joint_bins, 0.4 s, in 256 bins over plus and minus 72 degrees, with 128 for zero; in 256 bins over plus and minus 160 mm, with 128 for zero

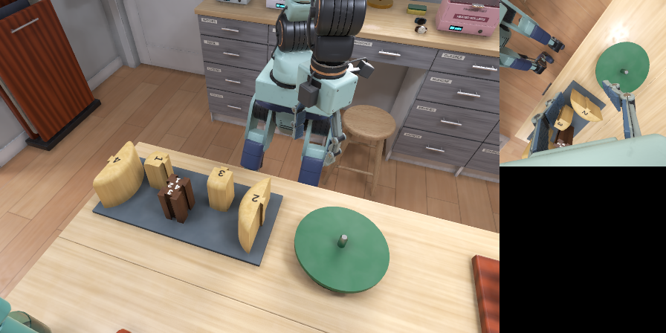R joints -32 10 -11 107 3 63 53, 419 160 241, -1 1 -100, 54 84 0, 90. Torso joints 385. Base. Camera 933 223 715, -62 -26 -74, -38 92 0

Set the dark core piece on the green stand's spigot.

142 136 118 126 132 123 130 167 128 128 128 128
